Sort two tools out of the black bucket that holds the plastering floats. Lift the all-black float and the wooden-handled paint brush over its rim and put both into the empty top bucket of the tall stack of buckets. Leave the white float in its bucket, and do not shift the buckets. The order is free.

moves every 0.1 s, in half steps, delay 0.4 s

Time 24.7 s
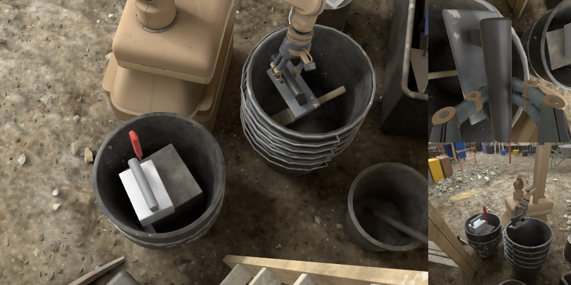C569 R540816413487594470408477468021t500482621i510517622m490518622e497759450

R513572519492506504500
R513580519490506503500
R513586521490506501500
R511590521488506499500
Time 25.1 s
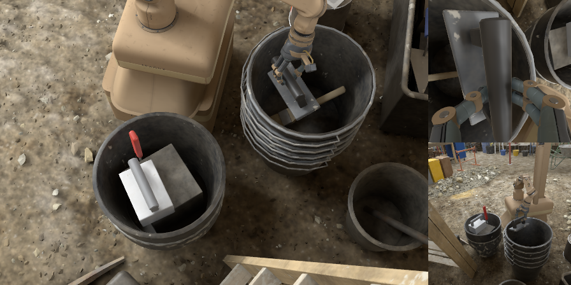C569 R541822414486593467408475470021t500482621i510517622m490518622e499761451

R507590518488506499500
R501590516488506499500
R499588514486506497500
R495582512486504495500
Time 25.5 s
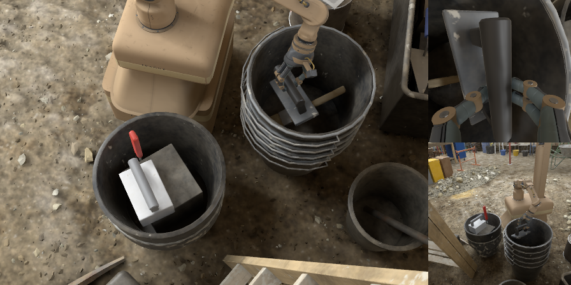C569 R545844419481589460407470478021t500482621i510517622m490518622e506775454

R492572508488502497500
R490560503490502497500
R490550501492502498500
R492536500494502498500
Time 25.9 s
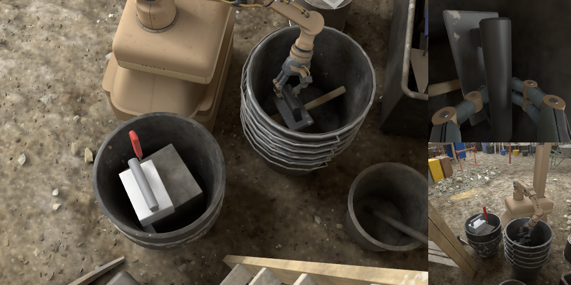C569 R545864422480585451406469485021t500482621i510517622m490518622e510790458

R494524500496500498500
R496514500498500498500t500526487i500477490
hold
Ri500475488m500476490
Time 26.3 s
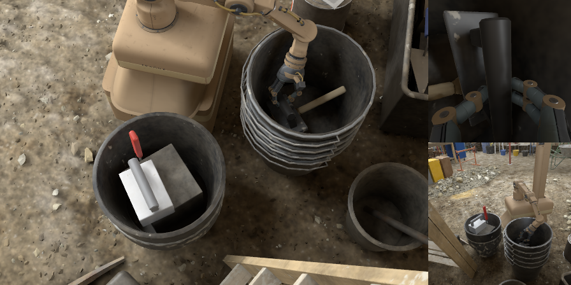C569 R543875422480582446406469489021t500483621i510518622m490518622e509800460

hold
Rt500518492i500480492m500481493
Rt500506498i500493498m500493498
R500500500t500499500i500501500m500501500
R500496500t500499500i500501500m500501500
R500492500t500498500i500501500m500502500
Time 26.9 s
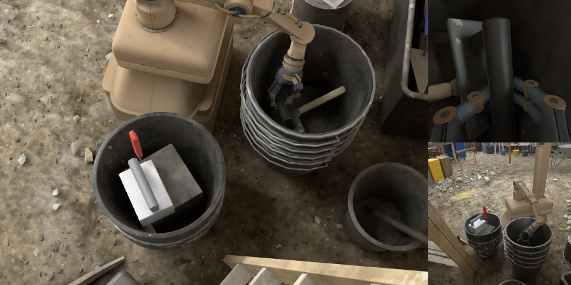C569 R542877422480581445405470489020t500485620i510519623m490519622e509801460

R500480500502500500500t500498500i500502500m500502500
R502464502504502500500t500495500i500506500m500506500
R504442504504502498500t500487501i500511500m500512500
R504424506504502498500t500487501m500510500
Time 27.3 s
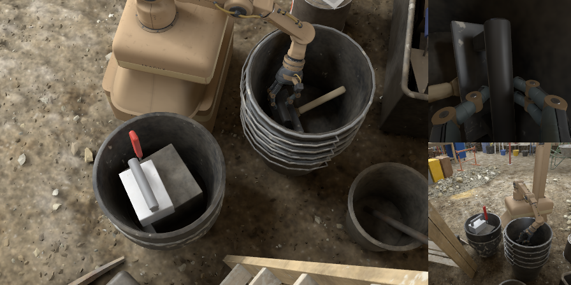C569 R543877423480581445405470489025t500482620i510521623m490521623e509801460

R500410508t500489501
R495402512500500498500t500494501
R491398514
R489398515498498496500
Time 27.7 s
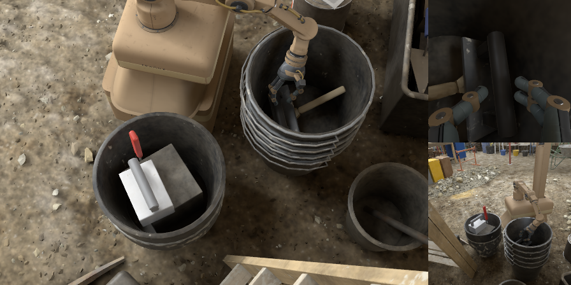C569 R544867423481583448405471489039t500474621i510528624m490528623e510789459

R487398515496498494500
R483400515496498494500
R483404515496496496500i500501500
R483410515494496494500
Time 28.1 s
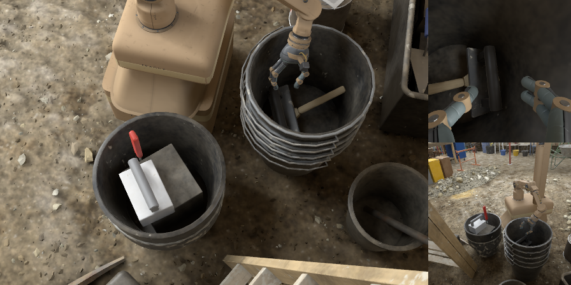C569 R543846426482584448405473488052t500466622i510532623m490532623e506769462

R485426513496496494500
R487442509496496496500
R492468504
R496490502
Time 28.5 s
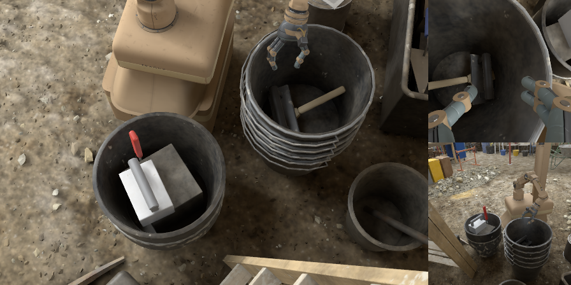C569 R540826429488583446404477486052t500466622i510532623m490532623e499757464

hold
hold
hold
hold
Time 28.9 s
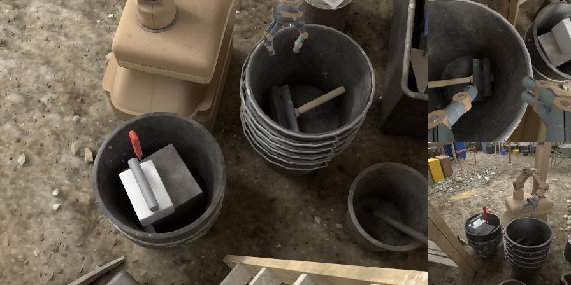C569 R538814432492582443403480484053t500466622i510533623m490532623e492749466

hold
hold
hold
hold
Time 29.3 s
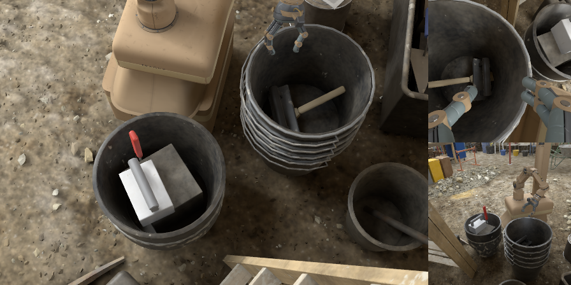C569 R538814432492582443403480485053t500466622i510533623m490532623e492750466

hold
hold
hold
hold
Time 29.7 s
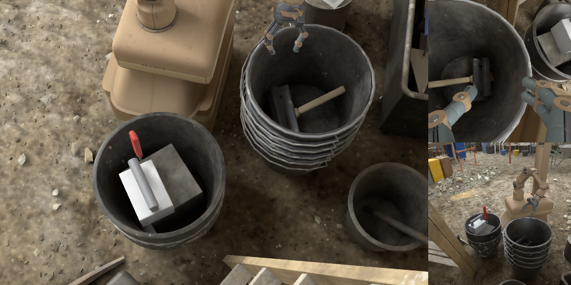C569 R538814432492582443403480485053t500466622i510533623m490532623e492750466

done
